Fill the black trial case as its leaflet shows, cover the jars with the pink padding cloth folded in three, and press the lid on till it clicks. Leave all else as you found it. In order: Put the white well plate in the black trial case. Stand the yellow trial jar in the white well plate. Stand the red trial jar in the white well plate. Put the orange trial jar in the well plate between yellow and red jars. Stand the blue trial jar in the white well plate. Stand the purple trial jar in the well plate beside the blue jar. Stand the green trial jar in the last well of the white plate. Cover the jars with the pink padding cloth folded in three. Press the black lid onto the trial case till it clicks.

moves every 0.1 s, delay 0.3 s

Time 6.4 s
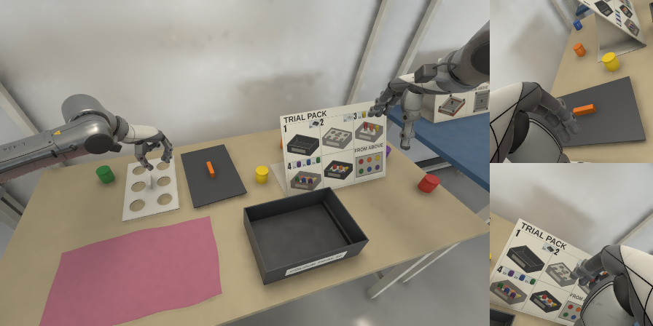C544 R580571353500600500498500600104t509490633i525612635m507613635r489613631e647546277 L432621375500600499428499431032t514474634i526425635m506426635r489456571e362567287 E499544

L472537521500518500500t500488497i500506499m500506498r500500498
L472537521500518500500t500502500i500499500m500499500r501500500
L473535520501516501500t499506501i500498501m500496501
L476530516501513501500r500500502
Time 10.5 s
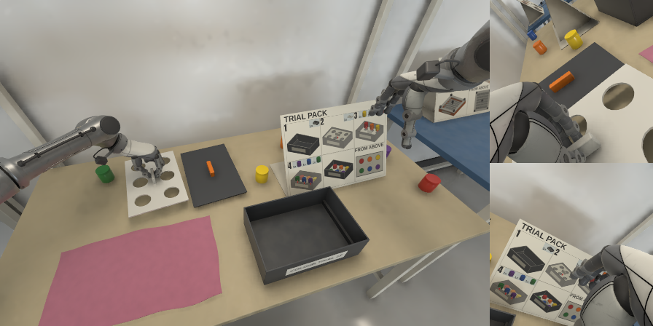C544 R580570353500600500498500600104t509490633i525612635m507613635r489613631e647546277 L421645388499600500409499460005t517462634i525440635m507440635r489455562e373577298 E499544

L503498498500499500500t501485495
L515493493500496500500t501485495m499508496
L529488486500492500500t501485495
L540485481500489500500t501485495
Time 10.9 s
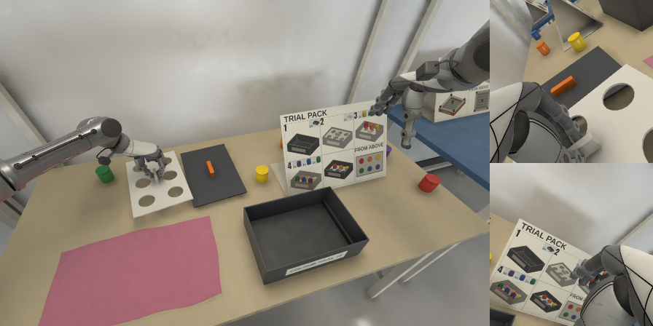C544 R580570353500600500498500600104t509490633i525612635m507613635r489613631e647546277 L422645387500600499409500459005t517462634i525440635m507440635r489453560e373577297 E499544

L547483478500487500500t501485495
L550483478500485500500t501485495
L551483478500484500500t501485495
L551484478500483499500t500485495i499507498
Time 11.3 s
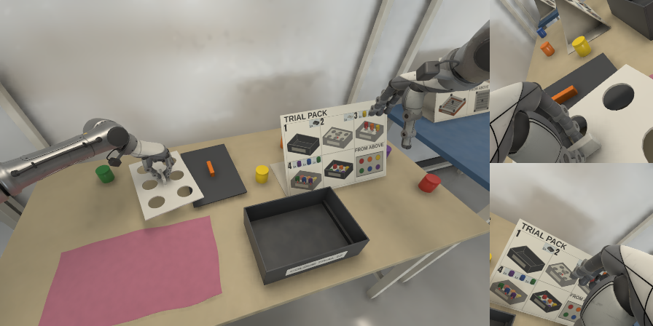C544 R580570353500600500498500600104t509490633i525612635m507613635r489613631e647546277 L434641382500600499415499448005t517462634i525440635m507441635r489453560e370576295 E499544

L551484478500483499500t500485495
L550484478500482499500t500485495
L550484478500482500500t500485495m499509495
L551485478500482500500t500485495
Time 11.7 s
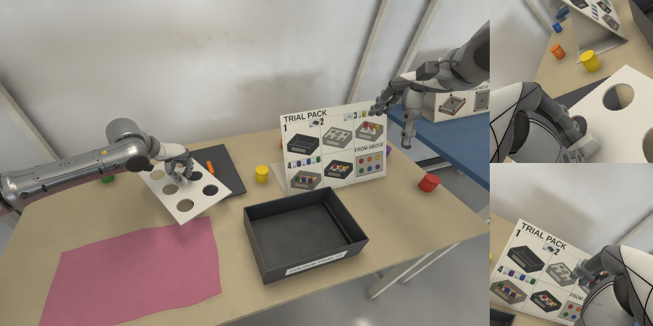C544 R580570353500600500498500600104t509490633i525612635m507613635r489613631e646546277 L455634373500600499429499430005t517462634i525440635m507441635r489453560e373581296 E499544

L551485478500482500500t500485495
L551486477499481500500t500485495
L551487477499481500500t500484495
L551487478499482500500t500484495
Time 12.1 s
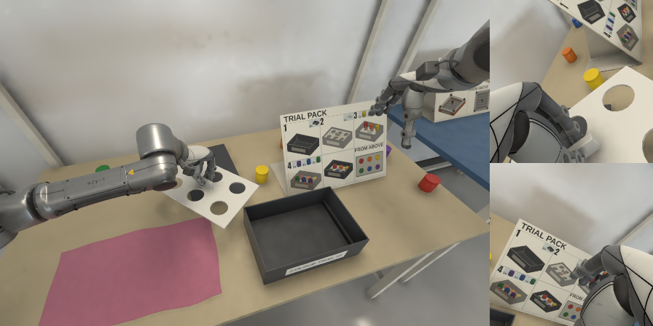C544 R580570353500600500498500600104t509490633i525612635m507613635r489613631e646546277 L475628365500600499449499414005t517462634i525440635m507441635r489453560e386590303 E499544

L551488477499482501500t500484495e561509525
L551488477499482501500t500485495e565506522
L551490477499482501500t500485495e568505518
L551491477499483501500t500485495e567497517
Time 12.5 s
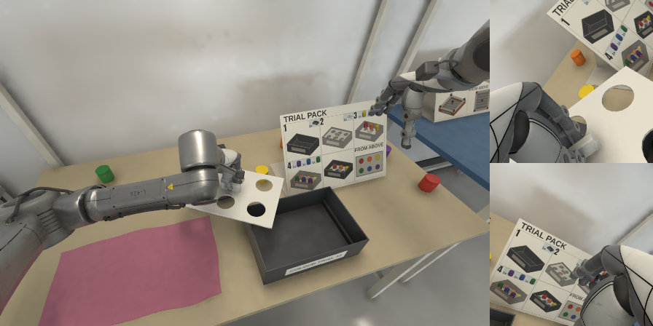C544 R580570353500600500498500600104t509490633i525612635m507613635r489613631e646546277 L496623356501600498473499404005t517462634i525440635m507441635r489453560e408597312 E499544

L552492477499484501500t500485495e563481520
L551493477500484501500t500485495e560469520
L550497477500485500500t500485495e559464517
L547503478500486500500t500485495e555465512
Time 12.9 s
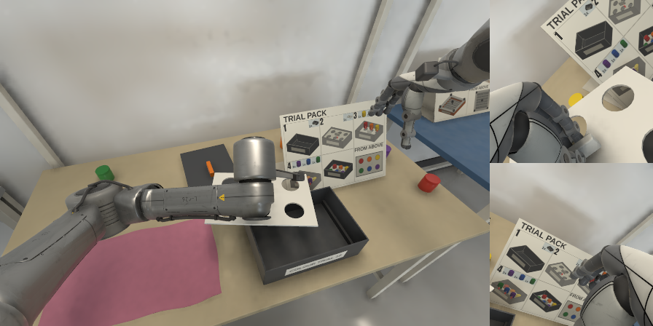C544 R580570353500600500498500600104t509490633i525612635m507613635r489613631e646546277 L517619347502600498498498400005t517462634i525440635m507441635r489453560e434595320 E499544

L541510481499488500500t500485495e548468507
L527516488499491500500t500485495e532477503
L512520494500495499500t500485495e515486502
L502514498500498499500t500485495e504494501
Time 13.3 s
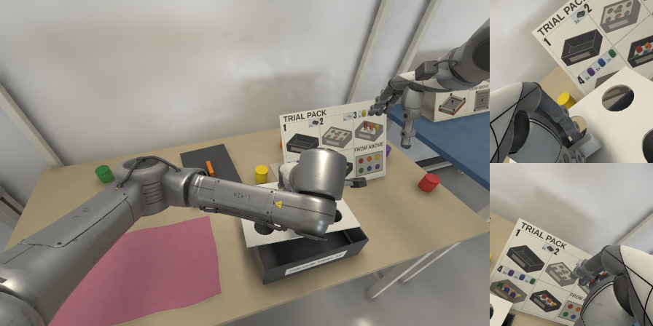C544 R579570353500600500498500600104t509490633i525612635m507613635r489613631e645546277 L537620338501600498520498402005t517462634i525440635m507441635r489453560e456581325 E499544

Lt500485495e501499500
Lt500485495
L499498498t500485495
Lt500485495
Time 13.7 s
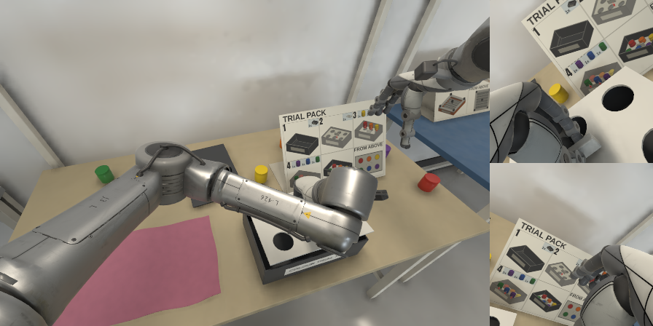C544 R579570353500600500498500600104t509490633i525612635m507613635r489613631e645546278 L542627336501600498526498404005t517462634i525440635m507441635r489453560e460578325 E499544

Lt500485495
Lt500485495
L498498499t500485495
Lt500485495
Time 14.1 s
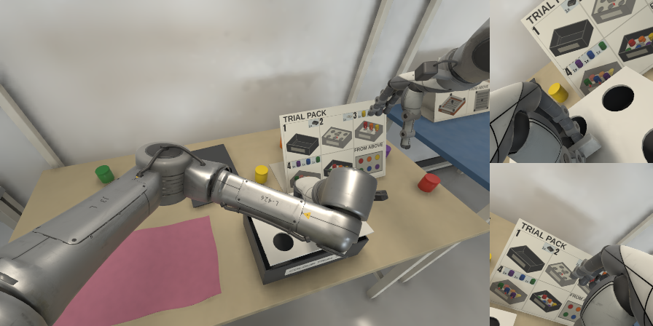C544 R579570353500600500498500600104t509490633i525612635m507613635r489613631e645546277 L543627336501600498526497403005t517462634i525440635m507441635r489453560e460579325 E499544

Lt499485495
Lt499485495
Lt499485495
L498502499500500499500t499485495e498496502
L497509500500500497500t499485495e494492504
L497513500500501497500t499485495e494491504
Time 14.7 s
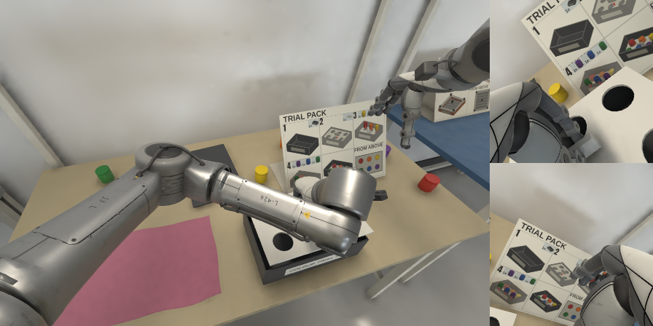C544 R579570353500600500498500600104t509490633i525612635m507613635r489613631e645546277 L542627336502600498526497403005t517462634i525440635m507441635r489453560e460579325 E499544

L497513500t499485495e497492503
L497510499500500499500t499485495e499494502
L495506500t499485495e499491503
L496504500501500501500t499485495e502488503
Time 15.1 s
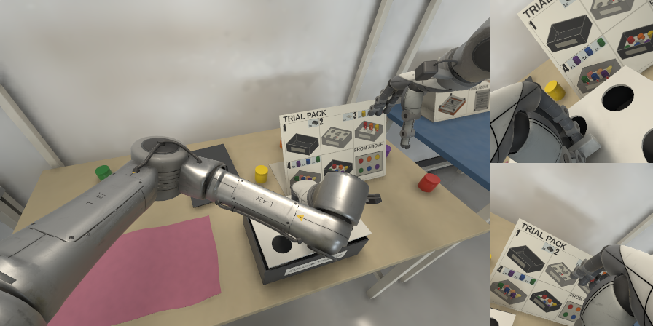C544 R579570353500600500498500600104t509490633i525612635m507613635r489613631e646546277 L542632336504600498525497403005t517462634i525440635m507441635r489453560e458576326 E499544

L497504500502500503500t499485495e506488502
L500505498503500504500t499485495e512491500
L502506497504500504500t499485495e515491499
L502505496503500503500t499485495e513492499
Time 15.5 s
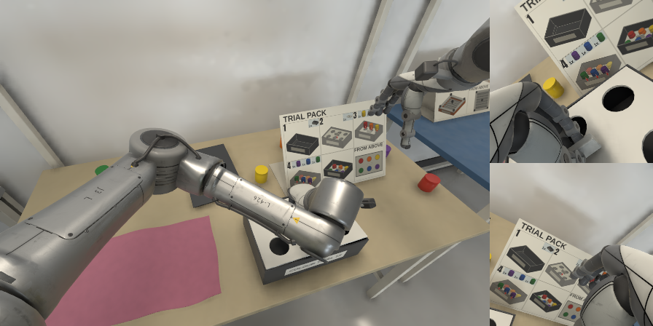C544 R579570353500600500498500600104t509490633i525612635m507613635r489613631e646546277 L541635337503600499525498403005t517462634i525440635m507441635r489453560e459572327 E499544

Lt499485495
Lt499485495i499506498
Lt499485495
Lt499485495
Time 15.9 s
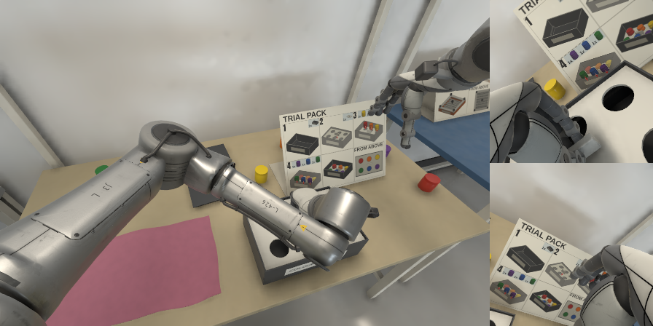C544 R579570353500600500498500600104t509490633i525612635m507613635r489613631e645546277 L541637336499600503525503403005t516462634i525440635m507441635r489453560e463569327 E499544

L499504499t499485495
L499513499t499485495
L499521499t499485495
L499523498t499485495
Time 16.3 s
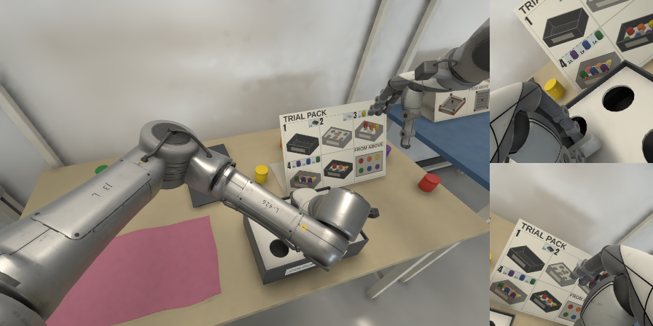C544 R579570353500600500498500600104t509490633i525612635m507613635r489613631e646546277 L542638336499600503525503403005t517462634i526440635m507441635r489453560e463569327 E499544

L499521499t499485495
L499517499t499485495
L499512499t499485495
L499508498t499485495e504503498
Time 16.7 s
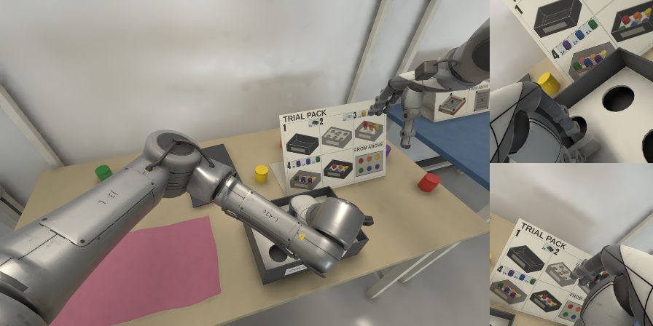C544 R579570353500600500498500600104t509490633i525612635m507613635r489613631e645546277 L541647336498600503525503403005t517462634i526440635m507441635r489453560e464575325 E499544

L499504498t499485495
L499502499t498485495
Lt498485495
Lt498485495
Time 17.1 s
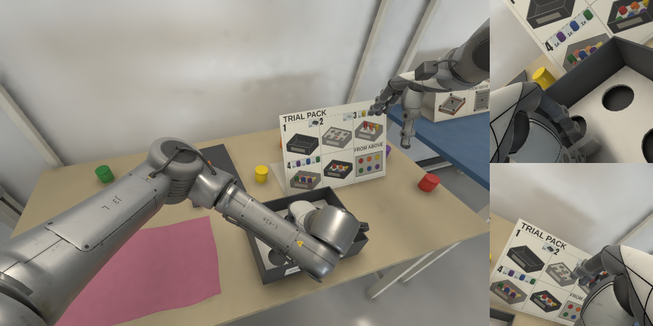C544 R579570353500600500498500600104t509490633i525612635m507613635r489613631e646546278 L542651337499600503525503403005t517462634i526440635m507441635r489453560e464577325 E499544

Lt498485495
Lt499492498i499503499m500504498
L499500499t500499500i500500501m500501500
R499499499 Lt500501500i500499500m500499500
L499499498
L499493498t500500499i500499499m500499499
L499485498t500501500i500498500m500499500
L498475500t499505500i500495500m500495500r500500501
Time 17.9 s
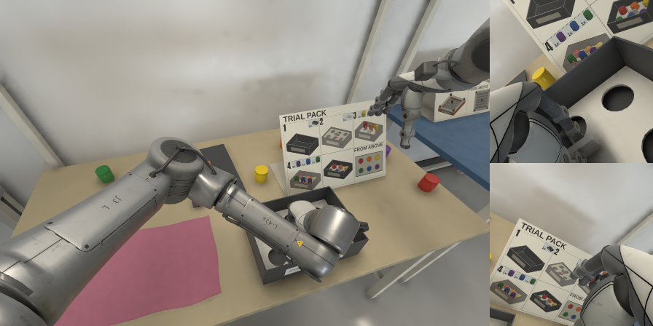C544 R579570353500600500498500600104t509490633i525612635m507613635r489613631e646546277 L542651337499600503525503403008t516464634i526439636m507440635r489453560e464577325 E499544

L497468501500501500500t499508500i500490500m500490501r500502505e497482506
L489465507500502500500t498510500i500488500m500488501r500501505e487477509
L477467517500503500500t498510500i500488500m500488500r500501506e474476511
L467474528499504500500t498510500i500489500m500489500r500501505e462477511
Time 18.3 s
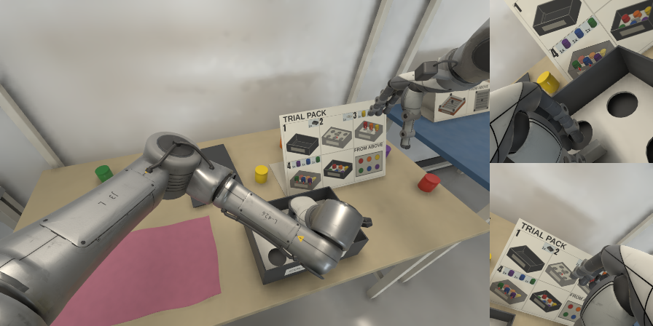C544 R579570353500600500498500600104t509490633i525612635m507613635r489613631e646546277 L541643337499600503525503403019t515469634i526433635m507434635r489454562e463572326 E499544

L463484536499504500500t498511500i500489500m500489500r500502505e456480509
L464493541499505500500t498511500i500489500m500489500e459487505
L467499544500505500500t498511500i500490500m500489500r500501502e464490503
L472502547500505499500t499506500i500493500
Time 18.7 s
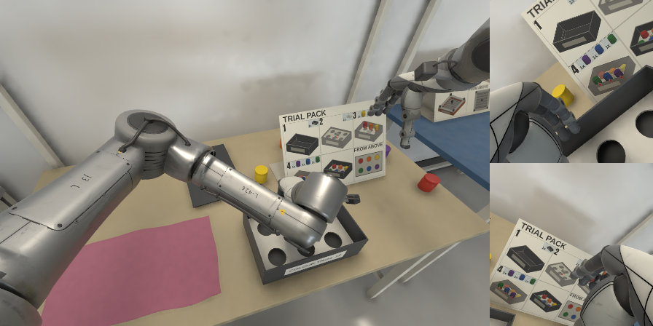C544 R579570353500600500498500600104t509490633i525612635m507613635r489613631e646546277 L530632347499600502520502402047t513482634i526418635m507419635r489456569e449563331 E499544

L477506548499505499500
L482508551499505499500e486500499
L487511552500505499500e495502499
L492513551501505499500e506506500
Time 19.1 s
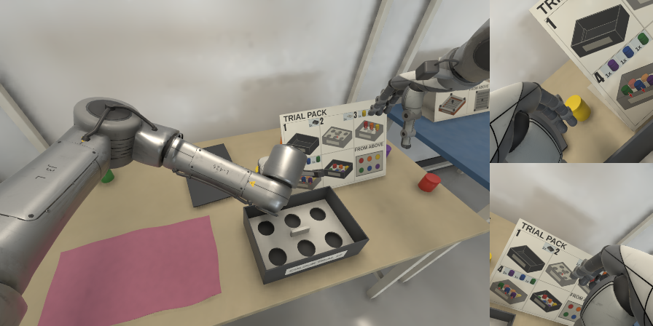C544 R579570353500600500498500600104t509490633i525612635m507613635r489613631e646546277 L519633366499600501513501401067t512491634i526408636m507408635r489457571e436559331 E499544

L497515549501504499500
L500515543501504499500
L502515533501503499500
L502512520
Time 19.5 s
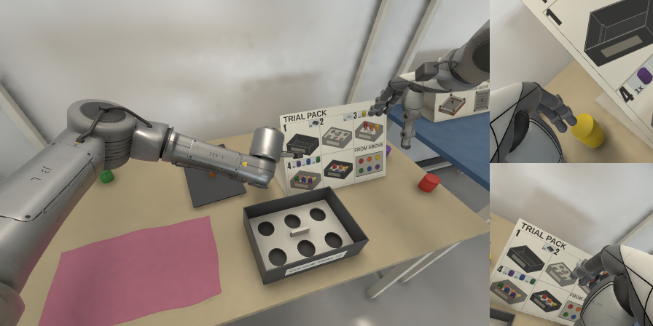C544 R580570353500600500498500600104t509490633i525612635m507613635r489613631e646546277 L516639388500600499506499400068t512491634i526407636m507408635r489457571e436561331 E499544

hold
L500501500
L499499498501500500500
hold
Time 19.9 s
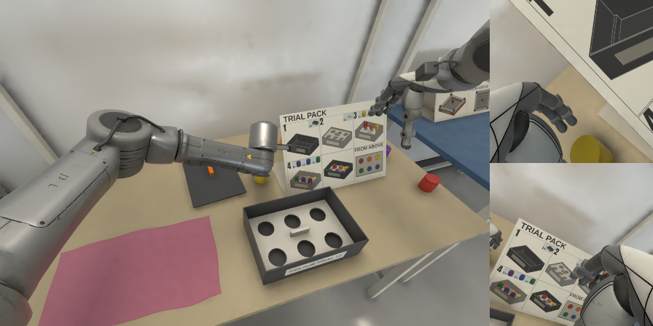C544 R579570353500600500498500600104t509490633i525612635m507613635r489613631e646546277 L516644397500600499503499400068t512491634i526407636m507408635r489457571e441565330 E499544

L500504499t501497500i500503500m500503500
L501511500t501494500i500507500m500507500
L501516499500501500500t502491500i500510500m500510500
L500515498t502490500i500510500m500511500e507509498
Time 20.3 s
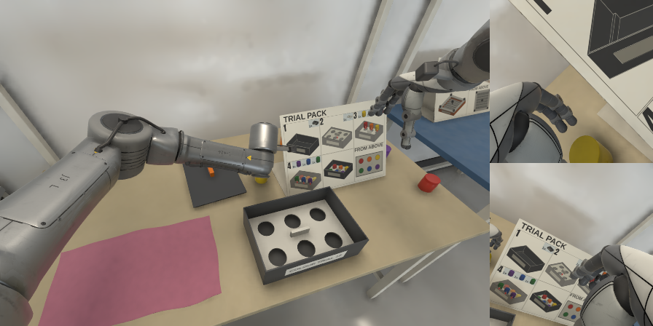C544 R579570353500600500498500600104t509490633i525612635m507613635r489613631e646546277 L517644397500600500503500400066t512491634i526408636m507408635r489457571e441566330 E499544

L499511498t502490500i500510500m500511500
Lt501491500i500505500m500505500
Lt500501500i500501500m500501500
Lt501488498i499506499m500506498r500500499
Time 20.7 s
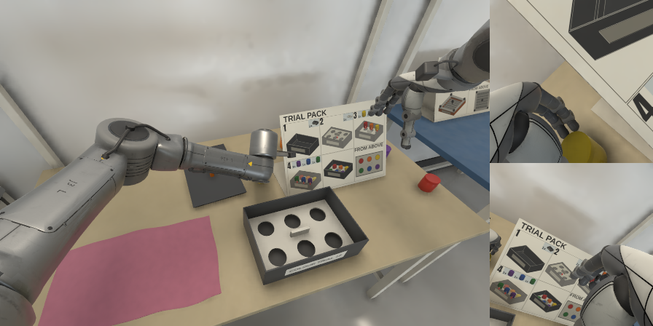C544 R579570353500600500498500600104t509490633i525612635m507613635r489613631e646546277 L517650398500600500502500400043t513480634i526421636m507421636r489457571e443569329 E499544

Lt502474493i498513497m500513495r500500497
Lt503465489i498517496m499518494
Lt503466489r500500497
Lt503465489i498519495m499519494r500500497
Lt503465489r500500497
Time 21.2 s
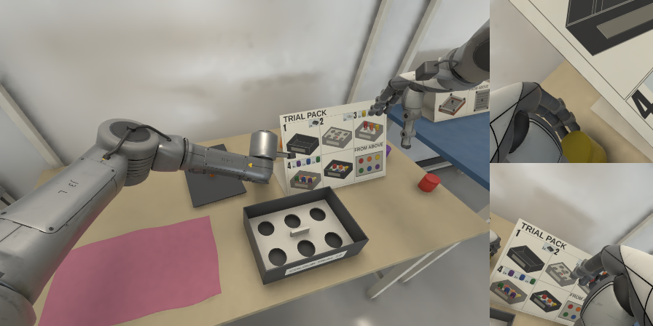C544 R579570353500600500498500600104t509490633i525612635m507613635r489613631e646546277 L517650398500600500502500400040t514478634i525423635m507422635r489457569e443569329 E499544

Lt503466489r500500497
L499496499t503468490i498517495m500518494r500499497
L499489499t502470491i498516496m500516495r500499497
L499481498501501500500t502471492i498515496r500499497
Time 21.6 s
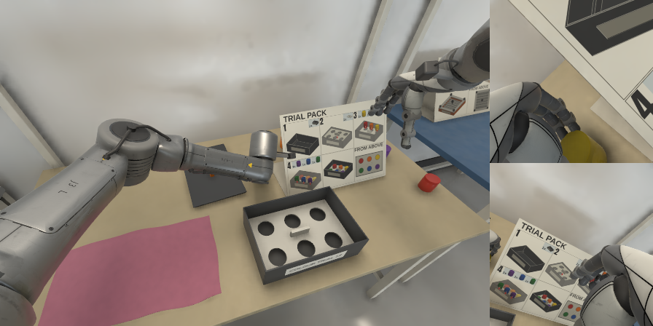C544 R579570353500600500498500600104t509490633i525612635m507613635r489613631e646546277 L517650398500600500502500400039t514478634i526423635m506422635r489457565e443569330 E499544

L498476496501503500500t502472493i498514497m500515496r500499498
L498473492500505500500t502473493r500499499
L497473488499506500500t501473493i499513497m500514495r500498499e488480503
L498479487499505500500t501474494m500514495e490483502
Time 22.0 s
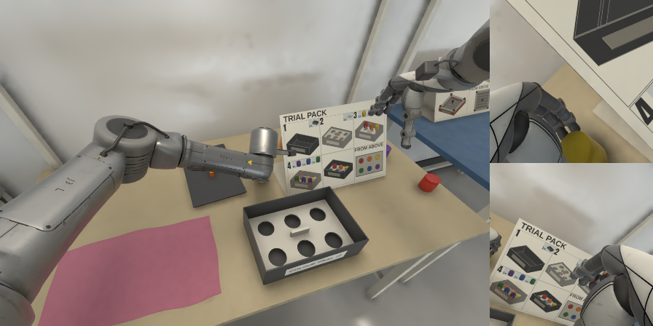C544 R579570353500600500498500600104t509490633i525612635m507613635r489613631e646546277 L517646397500600501501501400039t514479634i526423635m506422635r489455561e441566330 E499544

L499488492t501476494i499512497
L499496497500501500500t501476494m500513496
Lt501476494
Lt501473493i498513497m500514495
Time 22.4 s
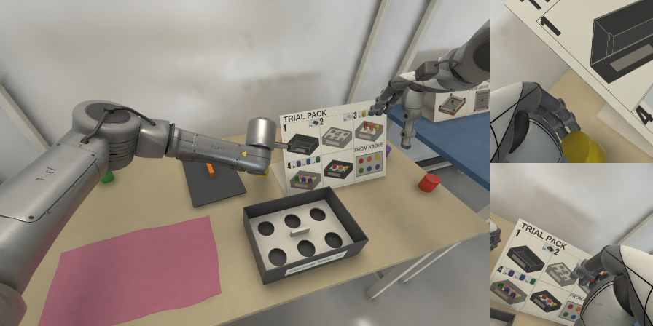C544 R579570353500600500498500600104t509490633i525612635m507613635r489613631e646546277 L517636393500600500494500400040t514479634i526423635m506423636r489453560e436559331 E499544

L499491497500502500500t502471492i498514497m500515495
L500475493500505500500t502470492
L504463484500509500500t502470492
L508459472500512500500t502471492e489471501
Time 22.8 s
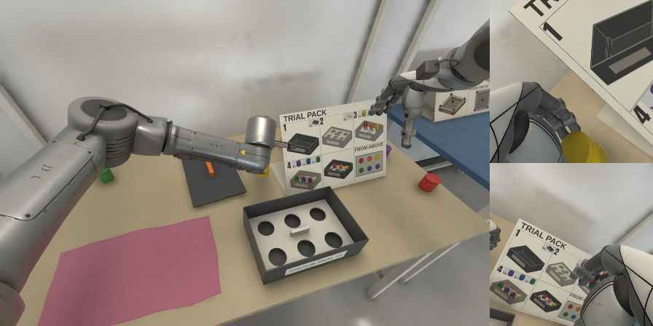C544 R579570353500600500498500600104t509490633i525612635m507613635r489613631e646546277 L516636393500600500493500400040t514479634i526423635m507423636r489453560e435559331 E499544

L514466460499514500500t501472493e492474501
L521475454499515500500t501473493i498513497m499514495e498481501
L528487452499516500500t501473493e506491501
L535495454499517500500t501474494e515496502
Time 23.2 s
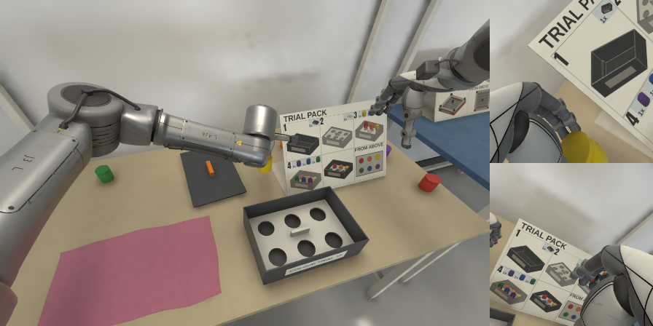C544 R579570353500600500498500600104t509490633i525612635m507613635r489613631e646546277 L519622385500600501480501402040t514479634i526424636m507423636r489453560e430548331 E499544

L540503458499517500500t501474494i498512497
L544508465499516500500t501474494
L546513471499516499500t501473493m500513496
L548518476500516499500t501472493e538515499
